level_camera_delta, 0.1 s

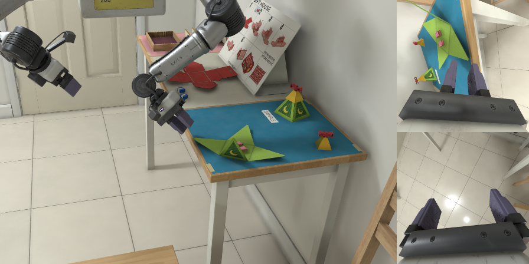R -353 530 1133, 32 77 55, 79 11 -60, 94. L -11 688 1190, 73 64 -23, -61 77 19, 24. Camera 739, 2 51 86, 100 -4 0

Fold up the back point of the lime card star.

R500500500 L514520493500500500500
